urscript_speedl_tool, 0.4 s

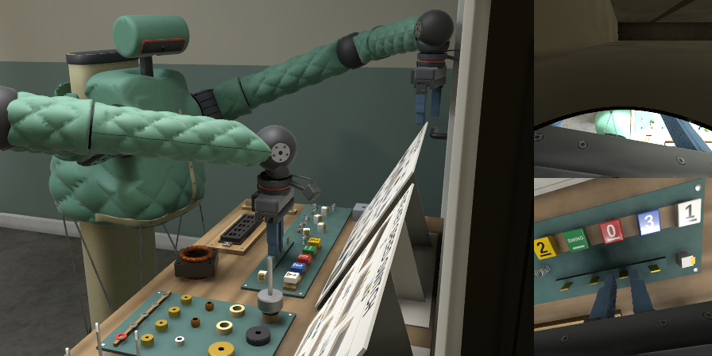R 11 455 1029, 0 100 0, -32 0 -95, 20. L 396 245 1341, 0 100 0, -53 0 -85, 110. Camera 491, 0 29 96, 100 1 0

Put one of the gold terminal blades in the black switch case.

speedl(in_tool([-0.001, 0.000, 0.021, 0.00, 0.00, 0.00]), a=5) # right
rq_move(210) # right
speedl(in_tool([0.000, -0.001, 0.000, 0.00, 0.00, 0.00]), a=5) # left
rq_move(0) # left
